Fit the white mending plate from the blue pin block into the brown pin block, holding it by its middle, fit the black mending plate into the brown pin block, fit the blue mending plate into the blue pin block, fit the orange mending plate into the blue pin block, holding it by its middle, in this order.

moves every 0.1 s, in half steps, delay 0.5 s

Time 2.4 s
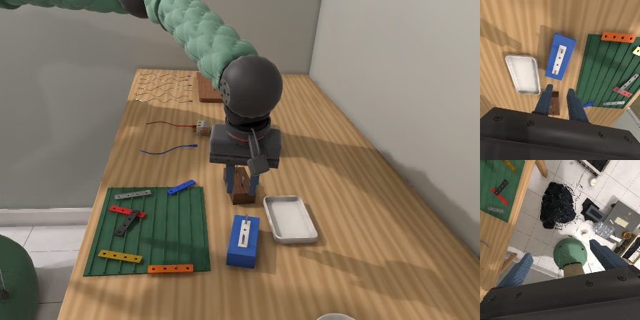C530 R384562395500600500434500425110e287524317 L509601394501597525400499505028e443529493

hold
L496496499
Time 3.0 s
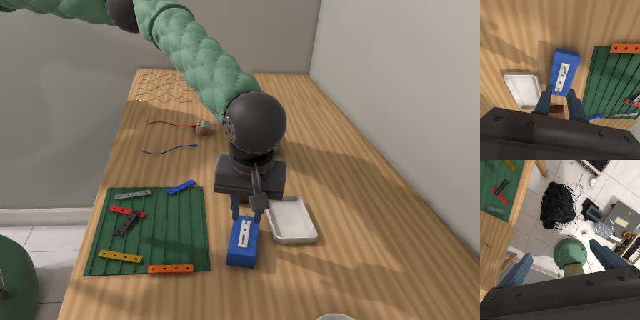C530 R384562395500600500434500425110e287524317 L511610390503597525401500511028e440535482

L497530504
L496528501
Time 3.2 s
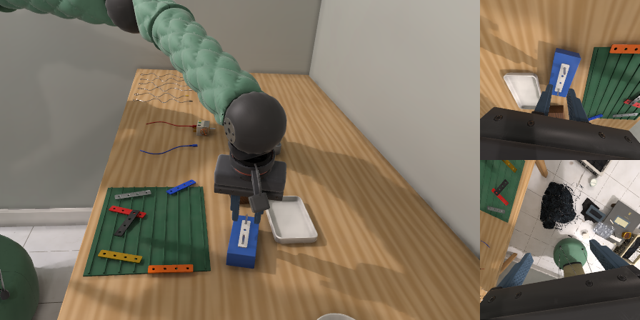C530 R384562395500600500434500425110e287524317 L511610390503597525401500511028e440535482

L496518501
L496506501
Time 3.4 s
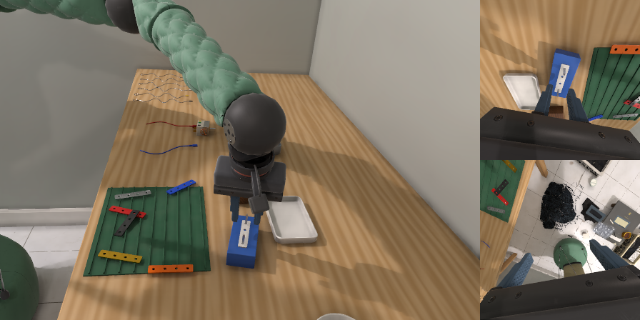C530 R384562395500600500434500425110e287524317 L511612390503597525401500510028e440536482

L495500503502500500472
hold
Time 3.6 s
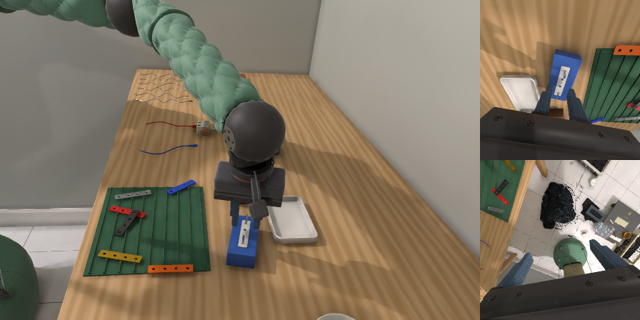C530 R384562395500600500434500425110e287524317 L511614390503597525401500510028e440537482

L496500501
hold
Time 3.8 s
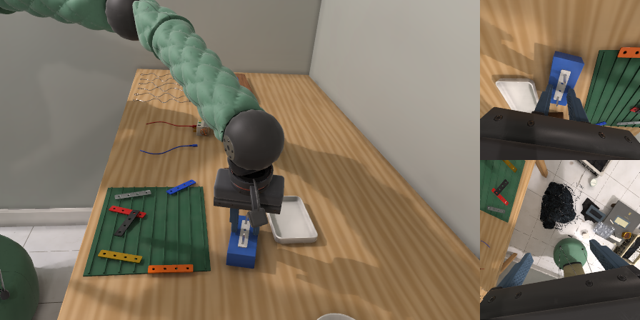C530 R384562395500600500434500425110e287524317 L511618390503597525401500510028e440539482

hold
hold
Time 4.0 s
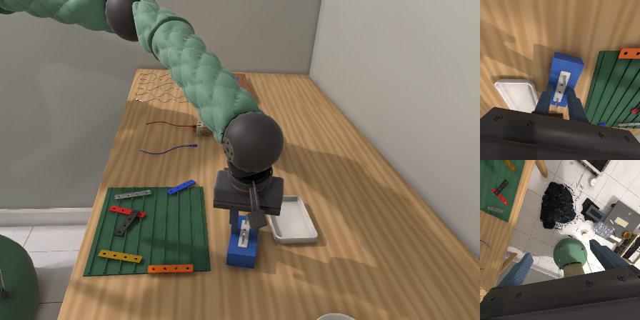C530 R384562395500600500434500425110e287524317 L511618390503597525401500510028e440540481

L498488502
L496478501
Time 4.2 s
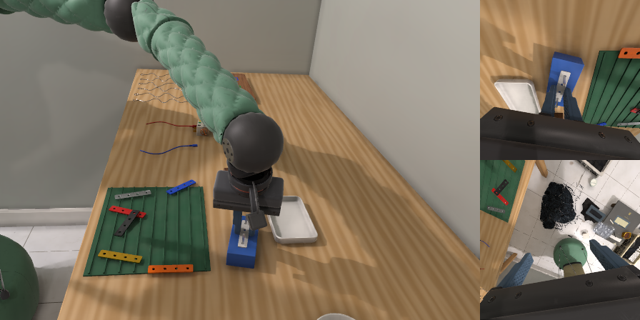C530 R384562395500600500434500425110e287524317 L511618390502597526401500510015e440540481

Re504508501 L496466501e487496469
L495460503
L497450508
L495448517500496500500
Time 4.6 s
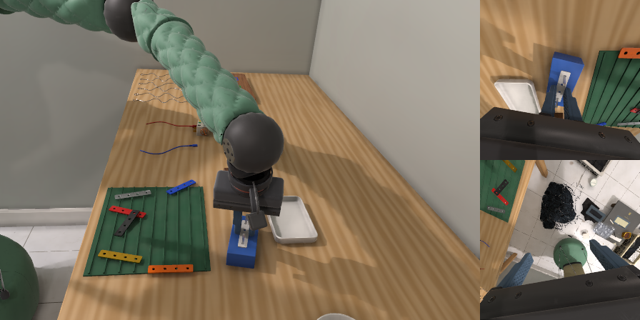C530 R384562395500600500434500425110e287524317 L511618390502596526401500511015e439540481

L495452546500490500500
L494466578500482500500
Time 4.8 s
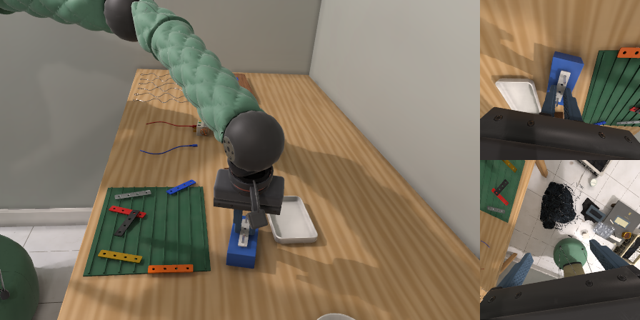C530 R384562395500600500434500425110e287524317 L511617390502596526401499511015e440539481

L494478600500478500500e523490581
L491490604500478502500
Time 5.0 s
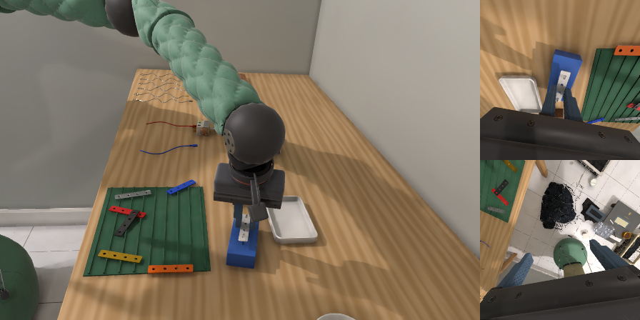C530 R384562395500600500434500425110e287524317 L511612391502596526401500511015e440535482

R498498500 L493496606500478502500
L492498602500480500500
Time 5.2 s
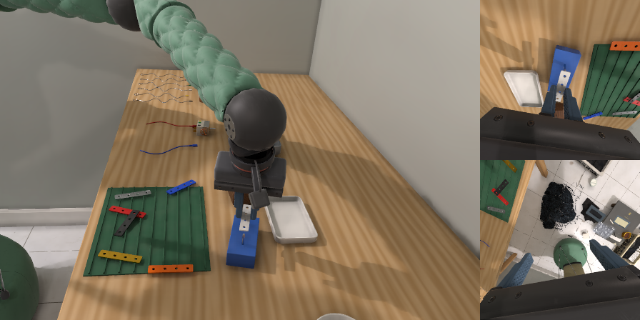C530 R384562395500600500434500425110e287524317 L511607393502596526400500509015e442532488

L492502598500480500500e511506573
L492506590502480500500
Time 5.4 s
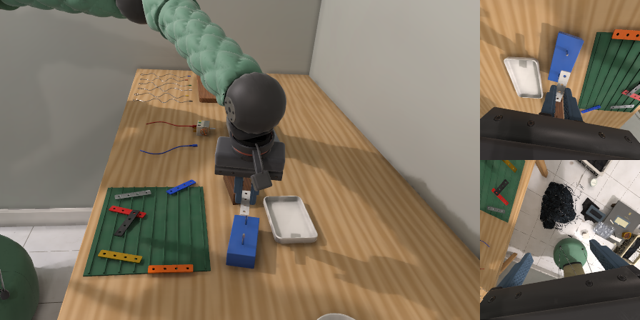C530 R384562395500600500434500425110e287524317 L511604399501596526400500504015e444531494

L494516572502484502500
R496498499 L494524550500490502500
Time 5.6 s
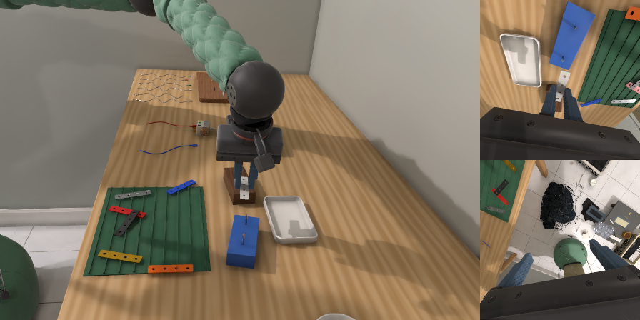C530 R384562395500600500434500425110e287525317 L510604410499597526400500496015e447529505

L496524528500494500500
L496516510
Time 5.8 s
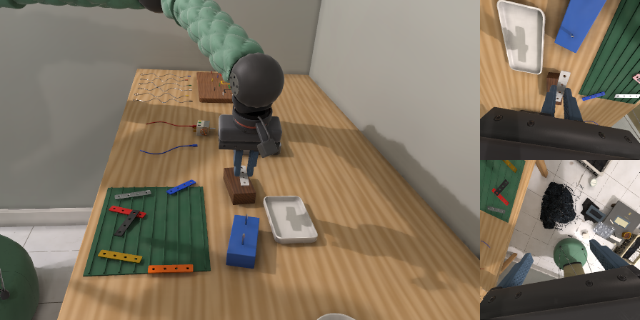C530 R384562395500600500434500425110e287525317 L509604423497597526401501487015e449528522

L496508499
hold
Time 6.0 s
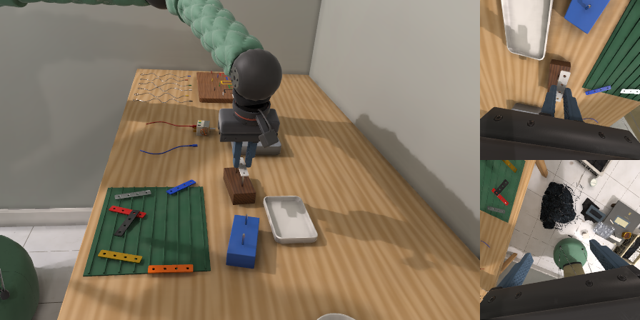C530 R384562395500600500434500425110e287524317 L509605430496597526402500481015e449528526

hold
hold
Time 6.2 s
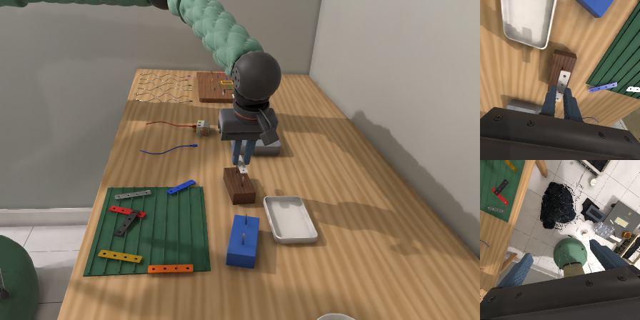C530 R384562395500600500434500425110e287525317 L508608436494597525403500478015e449529531

hold
L496494499
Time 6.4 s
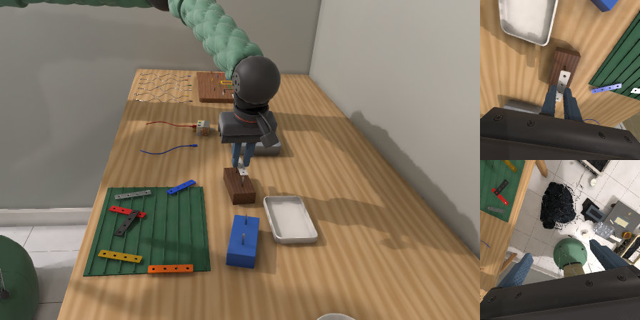C530 R384562395500600500434500425110e287525317 L508610437494597525403500476015e449530532

L494492499
L494492499
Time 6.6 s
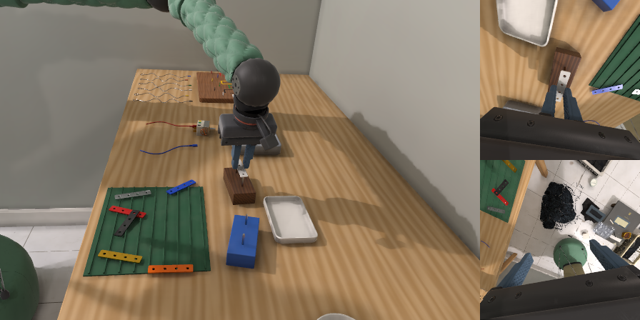C530 R384562395500600500434500425110e287525317 L508611437494596526403500476015e449531532

hold
L496494499
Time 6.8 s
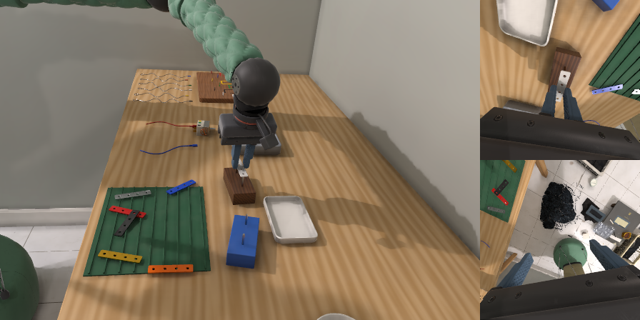C530 R384562395500600500434500425110e287525317 L508610437494597525403500476015e449531532

hold
hold
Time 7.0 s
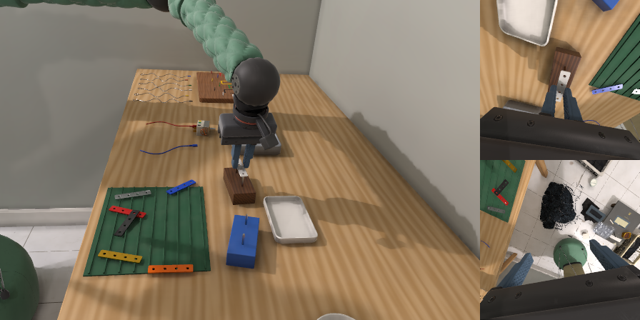C530 R384562395500600500434500425110e287525317 L508610437494597525403500477015e449531532

L498502500
L498508500
